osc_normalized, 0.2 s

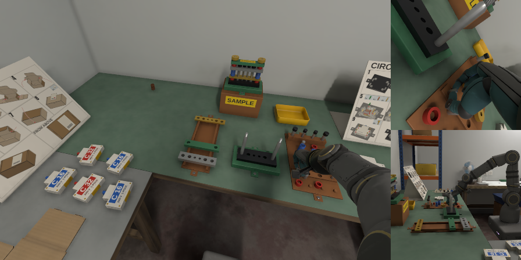R 453 -75 815, 3 -14 -99, 99 17 0, 0, tips 14 29 91, 16 46 91, 5 37 57. Base. Camera 20 178 1345, 71 17 -69, 23 -97 0

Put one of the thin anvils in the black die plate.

[-0.001, 0.008, 0.166, 0.000, 0.000, 0.000, 1.00, 0.000, 0.000, 0.000, 0.000, 0.000, 0.000, 0.000, 0.000, 0.000, 0.000, 0.000, 0.000]
